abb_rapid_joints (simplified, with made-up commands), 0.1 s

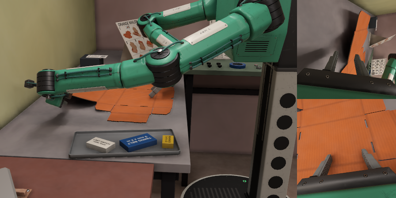R joints 75 15 -117 127 24 -102 127, 426 -35 18, 67 -8 -74, -12 -99 0, 80. L joints 65 27 -66 41 129 -78 -21, 758 177 67, -4 -88 -48, -32 -44 84, 43. Torso joints 646. Base. Camera 458 1380 465, -1 -95 -32, -100 1 1
T_ROB_R: MoveAbsJ [74.5,15.5,-116.9,127.1,24.3,-101.8,126.8], v10, fine, tool0;
T_ROB_R: g_MoveTo 80.0;
T_ROB_L: MoveAbsJ [64.8,26.6,-66.0,40.8,128.7,-78.0,-21.4], v10, fine, tool0;
T_ROB_L: g_MoveTo 43.4;
Set_torso [645.6];
Set_base [0.0,0.0,0.0];

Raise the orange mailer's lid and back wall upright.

T_ROB_R: MoveAbsJ [73.8,16.2,-117.1,126.4,23.8,-99.7,127.3], v60, fine, tool0;
T_ROB_L: MoveAbsJ [65.0,26.3,-66.0,40.3,128.7,-78.3,-21.5], v20, fine, tool0;
Set_torso [644.5];
